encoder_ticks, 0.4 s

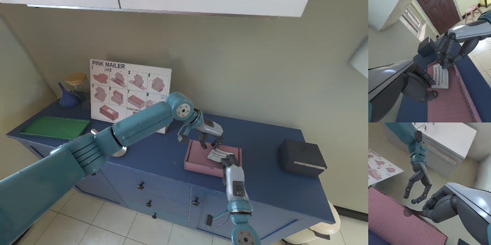R joints -4 13 -36 108 77 31 -71, 466 -75 886, 87 18 -46, 47 -1 88, 0, tips 15 40 123, 22 49 125, 5 52 124. L joints 62 16 -59 83 66 -66 -20, 519 -18 894, 1 -3 -100, -30 95 -3, 16, tips 14 -31 125, 21 -62 125, 4 -62 125. Torso joints 302. Base. Head 10 44. Camera 151 14 1361, 71 13 -69, 18 -98 0
1999,2197,1641,3281,2920,2400,1245,0,15,40,123,22,49,125,5,52,124,2755,2229,1379,2996,2794,1298,1820,16,14,-31,125,21,-62,125,4,-62,125,302,0,0,2048,2163,2548

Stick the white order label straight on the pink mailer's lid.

1999,2197,1641,3281,2921,2400,1245,0,20,69,109,19,29,114,5,41,118,2763,2250,1392,3014,2812,1280,1817,15,15,-32,124,21,-61,126,4,-62,126,302,0,0,2048,2163,2548
